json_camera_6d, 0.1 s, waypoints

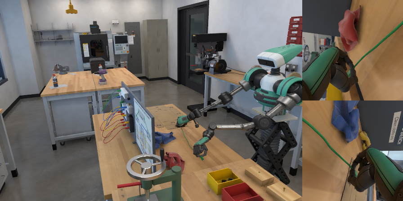R 250 229 1886, -11 56 82, -99 3 -16, 0, tips 18 39 107, 19 53 108, 7 44 65, -10 42 58, -22 40 53. L 327 378 1426, 8 95 -30, 99 -3 16, 0, tips 18 -37 106, 19 -51 108, 6 -45 65, -10 -42 58, -22 -41 53. Base. Camera 854, -4 -95 -31
{"right": {"position": [0.250, 0.229, 1.886], "rotation": [0.115, 0.824, -0.554, -0.987, 0.034, -0.155], "gripper": 0.000, "thumb": [0.018, 0.039, 0.107], "index": [0.019, 0.053, 0.108], "middle": [0.007, 0.044, 0.065], "ring": [-0.010, 0.042, 0.058], "little": [-0.022, 0.040, 0.053]}, "left": {"position": [0.327, 0.378, 1.426], "rotation": [-0.143, 0.310, 0.940, 0.986, -0.033, 0.161], "gripper": 0.000, "thumb": [0.018, -0.037, 0.106], "index": [0.019, -0.051, 0.108], "middle": [0.006, -0.045, 0.065], "ring": [-0.010, -0.042, 0.058], "little": [-0.022, -0.041, 0.053]}, "base": [0.000, 0.000, 0.000]}

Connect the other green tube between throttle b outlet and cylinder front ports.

{"right": {"position": [0.290, 0.201, 1.875], "rotation": [0.188, 0.814, -0.550, -0.967, 0.054, -0.250], "gripper": 0.001, "thumb": [0.018, 0.043, 0.104], "index": [0.020, 0.048, 0.105], "middle": [0.007, 0.043, 0.067], "ring": [-0.010, 0.042, 0.058], "little": [-0.022, 0.041, 0.052]}, "left": {"position": [0.364, 0.342, 1.429], "rotation": [-0.131, 0.314, 0.940, 0.989, -0.029, 0.148], "gripper": 0.001, "thumb": [0.018, -0.042, 0.104], "index": [0.020, -0.048, 0.106], "middle": [0.006, -0.045, 0.065], "ring": [-0.011, -0.042, 0.058], "little": [-0.022, -0.041, 0.053]}, "base": [0.000, -0.001, 0.000]}
